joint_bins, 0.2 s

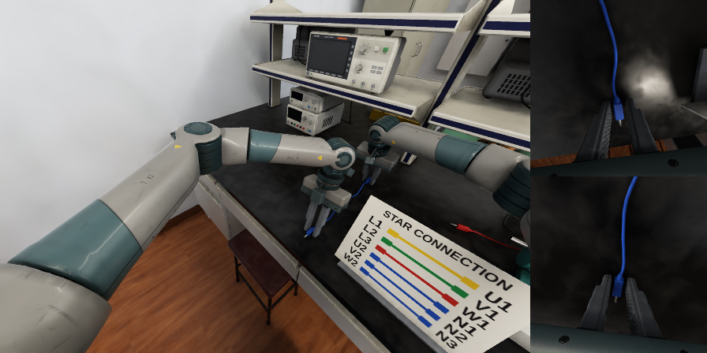R joints 87 34 -94 69 -107 80 -101, 796 -341 15, 22 -19 -96, 67 74 0, 23. L joints 88 -1 -97 81 -80 92 40, 524 -95 15, -22 12 -97, -65 -76 5, 23. Torso joints 612. Base. Camera 140 9 547, 76 9 -65, 12 -99 0

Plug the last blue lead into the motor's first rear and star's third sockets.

128 128 128 128 128 128 128 0 128 129 128 130 128 127 128 0 128 128 128 128
